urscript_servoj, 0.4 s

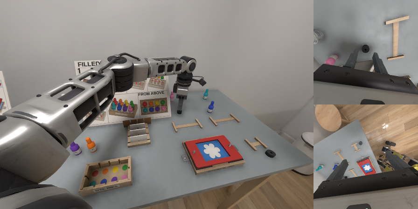R joints 136 33 -126 74 -52 94 -87, 494 -240 265, 0 0 -100, -89 -46 0, 110. L joints 95 17 -103 48 101 -85 133, 597 163 51, 0 0 -100, -97 -23 0, 42. Torso joints 327. Base. Head 29 35. Camera 117 42 397, 72 39 -58, 48 -88 0
servoj([2.3765, 0.5727, -2.2036, 1.2882, -0.9149, 1.6484, -1.5260]) # right
rq_move(0) # right
servoj([1.6582, 0.2942, -1.7932, 0.8382, 1.7650, -1.4852, 2.3300]) # left
rq_move(157) # left
set_torso([0.327])
set_base([0.000, 0.000, 0.0000])
set_head([0.5003, 0.6178])

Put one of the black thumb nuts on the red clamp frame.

servoj([1.6330, 0.2898, -1.7940, 0.8324, 1.7530, -1.4631, 2.3282]) # left
set_base([0.000, 0.000, 0.0003])
